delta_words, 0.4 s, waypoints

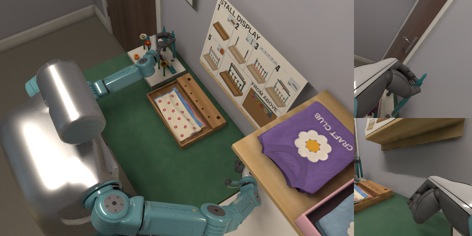R 273 1322 595, -33 67 67, 64 -37 68, 0, tips 21 44 80, 18 47 124, 6 44 75. L -7 1207 1143, 83 19 52, 53 0 -85, 10, tips 14 -34 124, 20 -60 126, 4 -59 126. Base. Camera 1399, 1 86 51, 100 -2 0

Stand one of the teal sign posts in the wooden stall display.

R right 0t500500500i500500500m500500500 L right 83 up 17 near 134 cw 8 tipleft 1 close 10t502485495i500510497m500505498 B500500500
